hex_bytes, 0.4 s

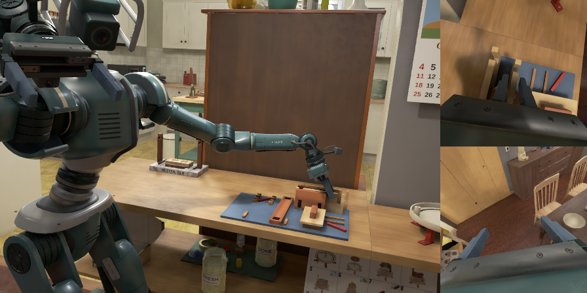R -197 53 520, 63 50 -59, -69 2 -72, 110. L 423 445 1278, 47 87 -16, -32 0 -95, 23. Base. Camera 1324, 1 22 98, 100 -5 0

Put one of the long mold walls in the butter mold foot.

800800800800800800000800800800800800800FFF800800800
